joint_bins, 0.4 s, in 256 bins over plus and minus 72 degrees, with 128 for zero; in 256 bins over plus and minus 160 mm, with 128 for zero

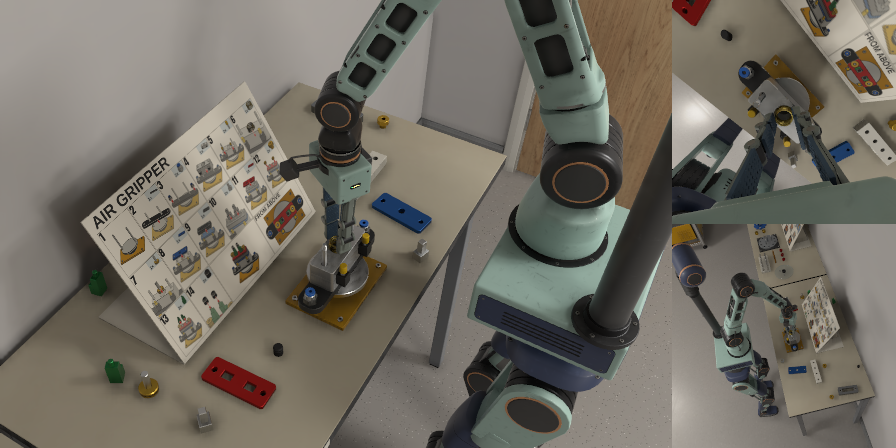R joints -14 20 1 133 -1 26 -44, 363 91 138, 0 0 -100, 87 -49 0, 28. Torso joints 436. Base. Camera -53 844 1054, 34 -61 -72, -87 -50 1

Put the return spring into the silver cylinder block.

128 129 128 128 128 126 128 42 128 128 128 128
